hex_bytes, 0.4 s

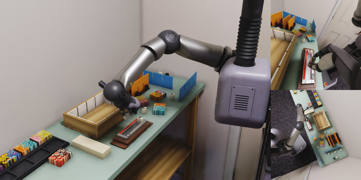R -40 624 1082, -22 90 38, 87 0 50, 10, tips 13 22 104, 13 52 106, 5 37 53, -9 36 48. Base. Camera 734, -1 44 90, 100 1 0

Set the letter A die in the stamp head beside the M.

8919198675937FAD0FFFF800800800800800800800800800800800800800800800
